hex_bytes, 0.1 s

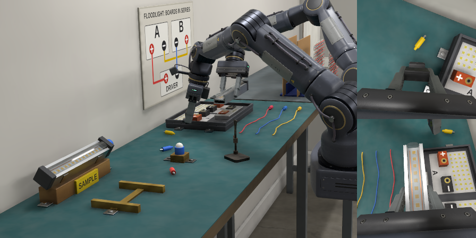R 167 403 2123, -21 85 -49, -92 0 39, 42. L 18 447 1950, -26 97 3, 14 0 99, 44. Base. Camera 1409, -1 23 97, 100 4 0

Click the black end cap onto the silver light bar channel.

800800800800800800AC37CA8117997917B29DBA75800800800
